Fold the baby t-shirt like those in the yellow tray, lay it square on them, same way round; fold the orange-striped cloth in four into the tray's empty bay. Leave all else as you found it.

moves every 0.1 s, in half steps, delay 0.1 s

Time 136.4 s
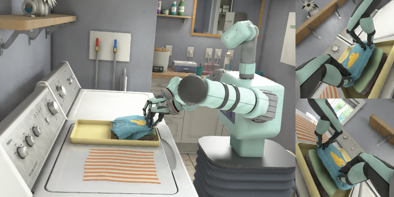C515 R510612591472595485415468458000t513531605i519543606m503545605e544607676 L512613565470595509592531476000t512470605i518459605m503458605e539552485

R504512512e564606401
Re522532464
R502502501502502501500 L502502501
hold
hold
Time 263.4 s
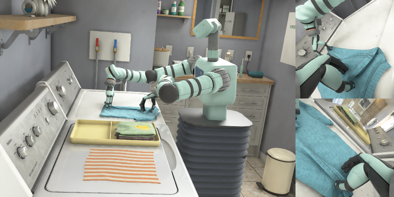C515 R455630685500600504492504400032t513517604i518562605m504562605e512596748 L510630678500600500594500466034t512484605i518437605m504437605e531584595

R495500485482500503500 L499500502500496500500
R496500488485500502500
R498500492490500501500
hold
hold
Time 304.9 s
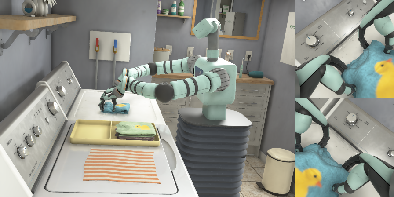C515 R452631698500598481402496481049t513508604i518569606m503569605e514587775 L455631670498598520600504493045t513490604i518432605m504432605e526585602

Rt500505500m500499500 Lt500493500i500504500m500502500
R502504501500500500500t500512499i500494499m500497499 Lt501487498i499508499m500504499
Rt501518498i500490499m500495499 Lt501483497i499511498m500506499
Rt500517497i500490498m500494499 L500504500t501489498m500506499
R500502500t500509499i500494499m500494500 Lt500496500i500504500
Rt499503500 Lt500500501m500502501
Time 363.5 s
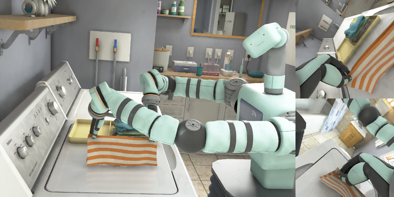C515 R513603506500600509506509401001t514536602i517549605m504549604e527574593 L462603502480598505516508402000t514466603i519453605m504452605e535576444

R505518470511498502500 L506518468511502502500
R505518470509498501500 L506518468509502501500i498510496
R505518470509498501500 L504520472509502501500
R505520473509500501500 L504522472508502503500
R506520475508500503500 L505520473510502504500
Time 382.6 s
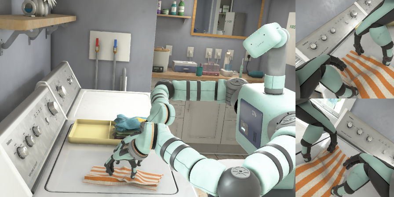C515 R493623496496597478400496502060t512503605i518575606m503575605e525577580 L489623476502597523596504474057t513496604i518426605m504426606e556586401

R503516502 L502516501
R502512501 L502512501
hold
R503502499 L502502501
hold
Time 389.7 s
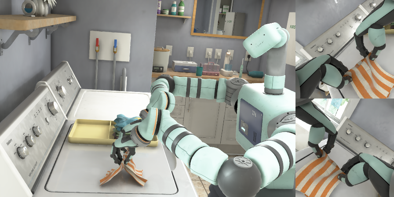C515 R492611496496597477400495495003t514534603i517550604m504549604e524571582 L489611476500597523598505480001t514468603i518455605m504454604e555579401

R498470503498496499500 L503470499501494498500
R497470501498496499500 L503468499
R500470500500494500500 L503470499500496500500
R499470502500494500500 L503470499500494500500
R499472502500496500500 L504472500
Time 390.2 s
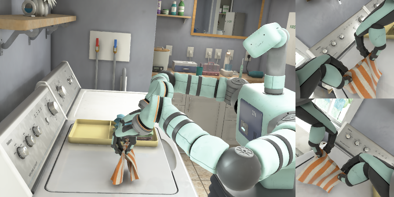C515 R492603496498597477401496490003t514534603i517550604m504549604e525566583 L489603476500597523599504484001t514468603i518455605m504454604e555574401

R499474502500496500500i500491497 L503474502498496499500
R499482502501496498500 L502480501
R499488502 L503488499500498500500
R502492501 L503494499
hold
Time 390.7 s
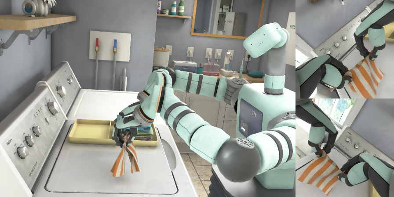C515 R491597496500597477401497487003t514534603i518549604m504549604e525563583 L490597476500597523599503487001t514468603i518455605m504454604e554569402

hold
hold
hold
hold
hold
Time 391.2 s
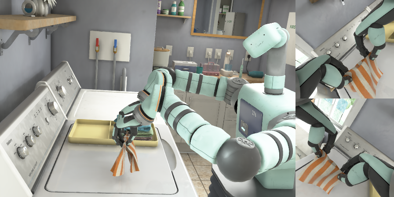C515 R491596496500597477401497487003t514534603i518549605m504549604e525563583 L490596476500597523599503487001t514468603i518455605m504454604e554569402

hold
hold
hold
hold
hold
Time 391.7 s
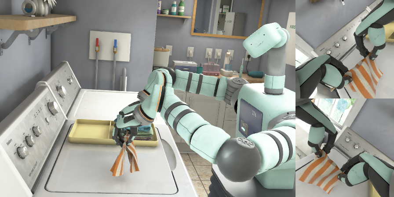C515 R491596496500597477401497487003t514534603i518549605m504549604e525563583 L490596476500597523599503487001t514468603i518455605m504454604e554569402

hold
hold
R493500503498500503500 L494498501501498503500
R483498504499500506500 L486498503501496506500
R472498506499498509500 L475498506501496510500
R463498510498498511500 L467496508500494512500
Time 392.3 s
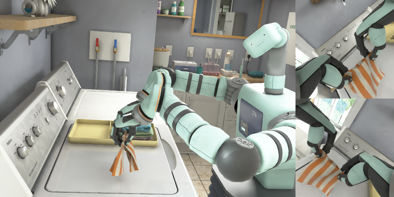C515 R489596497498597477401494487003t515534603i518549605m504549604e525564584 L488596476497597523599505489001t514468603i518455605m504454604e553570402

R458496511497500512500 L463496507502494513500
R455496512498500515500 L460496508502494513500
R453498511498498515500 L459498510500492514500
R453500511498500515500 L459500510502492515500
R454500514496500514500 L457500509502492515500
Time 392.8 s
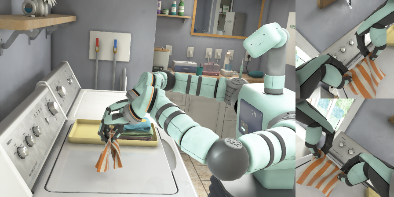C515 R476595499487596475403483485003t515534603i518550605m504549604e525567585 L476595478485596524598517495001t514468603i518455605m504454604e549572407

R455500512496500514500 L457500509500494514500
R454500514498502515500 L456500510500494514500
R452500513499502513500e500506500 L456500510500494514500
R452500513497500512500e500506500 L456502510500494514500
R454500514496500514500e499510497 L456502510500494514500
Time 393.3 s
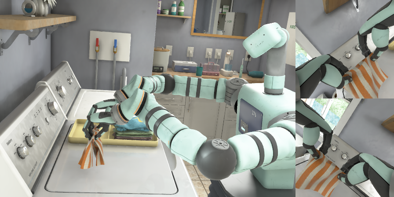C515 R462595502475593473405470486003t515534603i518550605m504549604e525571585 L463595481472593524596529501001t514468603i518455605m504454604e545576414

R457500513496500514500 L459500510500494514500t500488496
R462502512497500512500 L461500509500494514500
R470500510499502509500 L470500507501496510500
R480500506499502506500 L481500505500498507500m500505498
R491500504 L493500500i499511496
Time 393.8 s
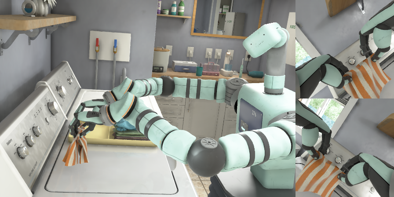C515 R450595505465589471409461487003t515534603i518550605m504549604e525573584 L451595484460589523592540506001t514468603i518454605m504454604e541579422

hold
Lm500506498
L503500499t500487495
hold
hold
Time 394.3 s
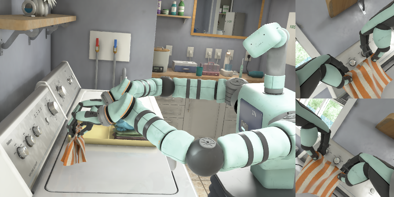C515 R448595505464588470410459488003t515534603i518550605m504549604e525574584 L450595484458588522591541506001t514468604i519455605m503455605e541579423

Li498511495
hold
B500494500
B500484500
B499473500
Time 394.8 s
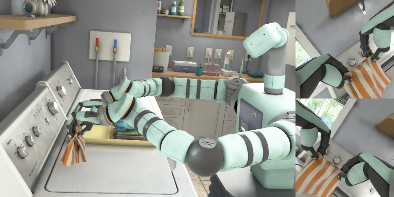C515 R448595505464589470410459488003t515534603i518550605m504549604e525574585 L450595484458588523591541506001t514469604i517455605m503455605e541579424

R502500513 B499462500
R503498511499500502500 B499453500
B499446501
B499441501
B499438500
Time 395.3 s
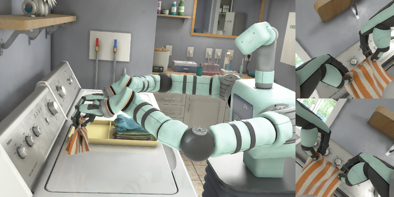C515 R447595528464588470410459487003t515534603i518550605m504549604e523574607 L448595507458588522591541506001t514469604i517455605m503455605e539579446

B499436500
B499436500
B499439500
B499443500
B499449500
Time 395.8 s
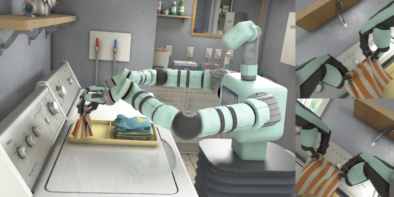C515 R444595563464588470410459488003t515534603i518550605m504549604e520574642 L445595542458588522591541506001t514469604i517455605m503455605e537579481

B499458501
B499467500
B500477500
B500489500
hold
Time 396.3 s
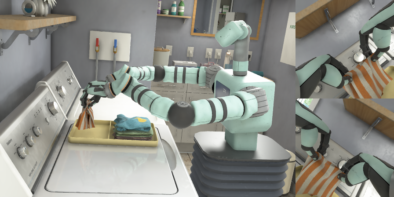C515 R442595585464588470410459488003t515534603i518550605m504549604e519574664 L444595564458588522591541506001t514469604i517455605m503455605e535579502

hold
hold
hold
hold
hold
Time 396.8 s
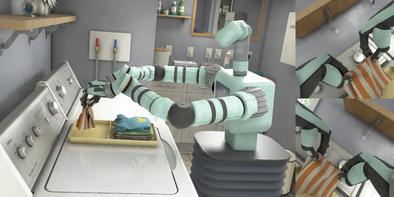C515 R442595585464588470410459487003t515534603i518550605m504549604e519574664 L444595563458588522591541506001t514469604i517455605m503455605e535579503

hold
hold
hold
hold
hold
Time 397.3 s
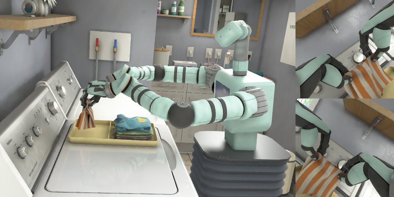C515 R442595585464588470410459487003t515534603i518550605m504549604e519574664 L444595564458588522591541506001t514469604i517455605m503455605e535579503

hold
L503500499
hold
hold
hold
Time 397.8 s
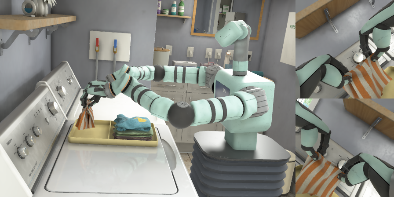C515 R442595585464588470410459487003t515534603i518550605m504549604e519574664 L444595564458588522591541506001t514469604i517455605m503455605e535579503

hold
R496500500499500502500 L497498498501500503500
R489500498499502506500 L489498498501498506500
R482500498499502509500 L480500497499498509500
R475500499498502511500 L474500496500498512500
R470500495496504514500 L470500495500496514500
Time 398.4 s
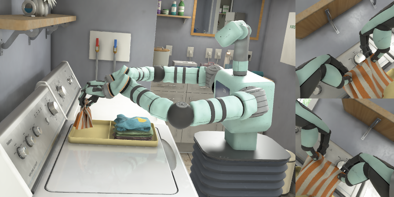C515 R439595585460587470411455488003t515534603i518550605m504549604e518575663 L441595563455587522589545507001t514468604i517455605m503455605e535580504

R467500496495504516500 L468500494499496516500
R467500496496504514500 L468500494499496516500
R467500496498504515500 L467502496501498517500
R467502496497504517500 L465502495501498517500
R466504498495504516500 L467504496499496516500
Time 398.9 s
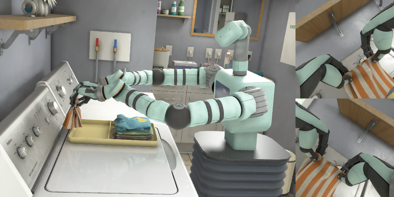C515 R429595583449580469417444493003t515534603i518550605m504549605e518578657 L431595562443579521582557510001t514468603i517455605m503455605e533583509

R471504498495504516500 L469506497500496514500
R473504498496504514500 L472506496500496514500
R479504499498502511500 L479504499502496513500
R487504499499504509500 L487502499500496507500
R494502499 L496500500500496504500
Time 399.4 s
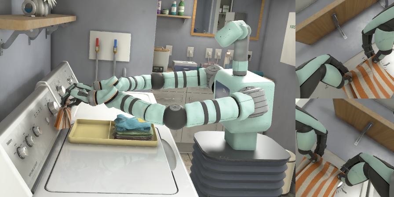C515 R421596583438572467425434496003t515534603i518550605m504549605e518582650 L422596561433571520574567512001t514468603i517455605m503455605e532586517

hold
L503500502
hold
hold
hold
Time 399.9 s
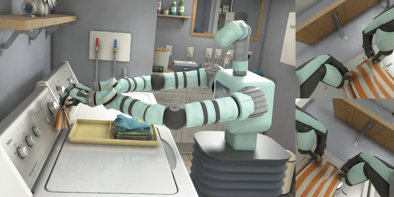C515 R420596582437570467426432497003t515534603i518549605m504549605e518583649 L421596561431570520573568512001t514468603i517455605m503455605e532586518

hold
hold
hold
hold
hold
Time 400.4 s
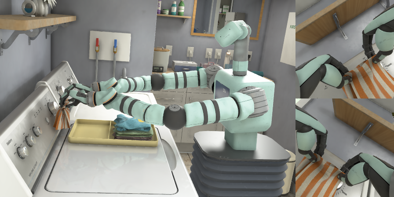C515 R420596582437570467426432497003t515534603i518549605m504549605e518583649 L421596561431570520573568512001t514468603i517455605m503455605e532586518

R500504500 L500502500
R500508500 L500508500
R498514499 L500514500
R498518499 L500518500
R502522501 L502522501
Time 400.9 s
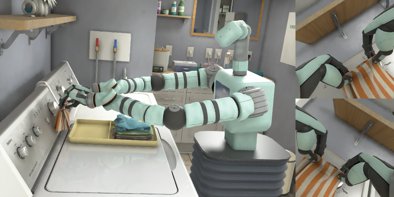C515 R419598582437570467426432497003t515534603i518549605m504549605e518584648 L420598561431570520573568512001t514468603i517455605m503455605e532587518

R504526500 L504524500
R507522500 L507522500
R511514502e501504503 L511514502498498499500e502504497
R518508502501504498500e500500512 L518508502499498497500
R522504502502502497500e502504515 L525504501
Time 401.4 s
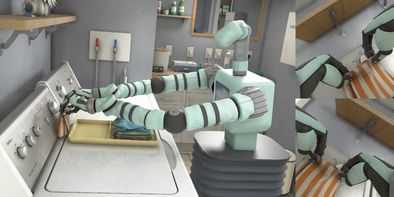C515 R420604582437570467426432497003t515534603i518549605m504549605e519587649 L421604561432570520573568512001t514468603i517455605m503455605e533590518

R527504502502502497500 L528502504499496497500
R528502504502502497500 L528502504498496496500
R529504502502502497500 L528504501499498494500
R527504502501502494500 L525504501499498494500
R525504501501502494500 L525502501499498494500
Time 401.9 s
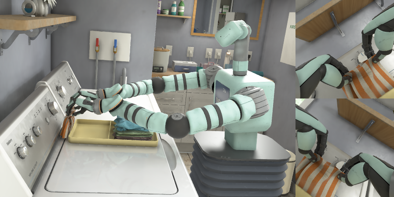C515 R427605583439573467424435496003t515534603i518549605m504549605e520589655 L428605562434573520575565512001t514468603i517455605m503455605e535592512

R525502501503502495500 L525504501499500494500
R524504503503502495500 L524504503499500494500
R521504504500500496500 L522502502499498494500
R515502502 L518502502500498496500
R511500502501500498500 L512502500
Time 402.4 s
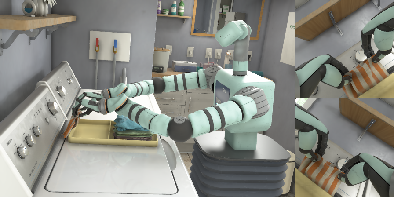C515 R433606584443576468421439495003t515534603i518549605m504549605e520590659 L435606563438576520578561511001t514468603i517455605m503455605e537594508

R507500500 L507500500
R504500500
hold
hold
R506502501501500498500 L507502500499502497500
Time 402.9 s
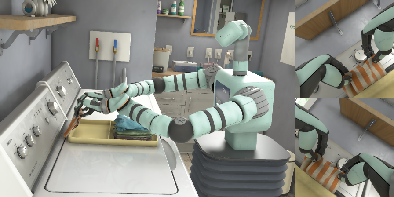C515 R435606584444577468420440494003t515534603i518549605m504549605e520590660 L436606563439577520579560511001t514468603i517455605m503455605e537594507

R512504500501500494500e499490506 L512504500499502494500
R518506502503500492500 L516506501500502493500e500490488
R522508502504498490500 L522508502501502491500
R524512503502498489500 L527510502500502488500
R526512504503496488500 L527512502498504487500
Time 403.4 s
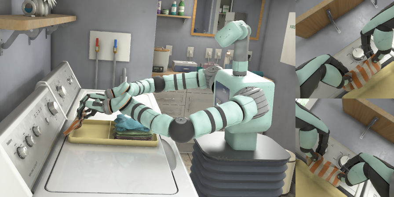C515 R439608584450581469417445492003t515534603i518549605m504549605e520588662 L440608563444580521583555510001t514468604i517455605m503455605e537593505

R526512504503496488500 L525514501498504487500
R524514503503498488500 L525516501500502486500
R524516503504498486500 L525516501500502486500
R524516503502496485500 L523516500500504486500t501486495
R522518502502496485500 L522516502500504486500
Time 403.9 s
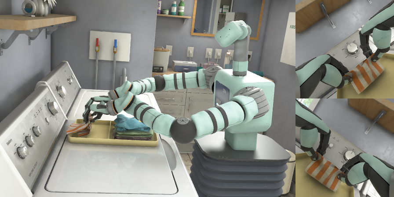C515 R445613585461587470411456489003t515534603i518549605m504549604e521588665 L447613564456587522590544507001t514469604i517455605m503455605e538593502

R522518502504496486500 L522518502500504486500
R522516502504496486500 L522518502500504486500
R522518502503498488500e500490504 L522518502500502486500
R524518503503498488500 L522518502500502486500
R524518503504496486500t500512495 L523518500498504487500
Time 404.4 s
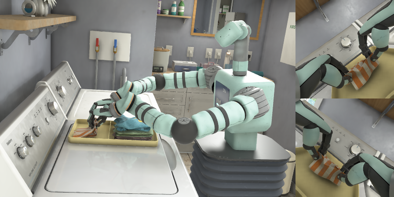C515 R452618585473592472406468485003t515534603i518549604m504549604e521586667 L453618564469592522595531504001t514469604i517455605m503455605e539592501

R522516502503496488500 L522516502500504488500
R520514503502498489500 L521514501500502488500
R515512502504498490500 L516512501499502490500m501505498
R511508502501498494500 L511508502
R507504500 L506502501499500497500
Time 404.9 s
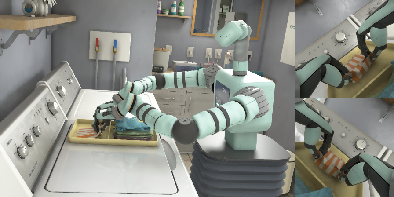C515 R457622586484595474404479481003t515534603i518549604m504549604e521586668 L458622565479595523598521501001t514469604i517455605m503456605e540592499

R504502500501500498500 Li500511496
L503500499
Lm500505497
L503500499500502500500t500485494i498511495m500506497
hold
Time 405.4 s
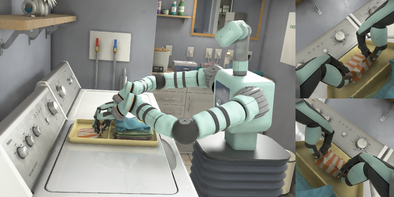C515 R457623586485595474404480481003t515534603i518549604m504549604e521585668 L459623565480595522598520501001t514469604i519456605m503456605e540592499

hold
R504500500500498496500t499507497i500495498m499497499 L503500499500502496500t500489496i499506497m501502498e496488500
R506502501502496489500t498499500i500499500m499501500 L504502500500502488500t499496499i499500499m501498500
R506502501504496486500t498491501i500505501m500506501 L506502501500502486500t499506500i500491500m500490500
R504500500504498486500t498493501m500504501 L506500501500504486500t499503500i500495500m500495500
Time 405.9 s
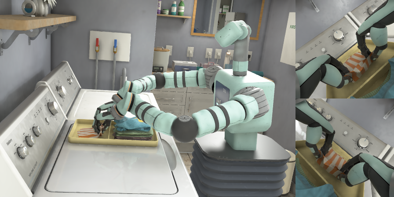C515 R458623586491596475403485479005t514532604i518549604m503550604e521585668 L459623565486596523599515500002t514469604i518454605m504454605e539590499

R504500500504498486500t499490501i500508501m500506501 L507500500500504486500t499509501i500490500m500491500
R507500500503496488500t500496500i500503500m500502500 L507500500498504487500t499503500i500496500m500497500
R506498501503496488500t500495500i500505500m500505500 L504500500498502487500t500507500i500493500m500493500
R504498500504496486500t500499500i500501500m500502500 L506500501500502486500t500502500i500498500m500498500
R504500500504498486500t500495500i500504500m500505500 L504500500500504486500t500506500i500495500m500495500
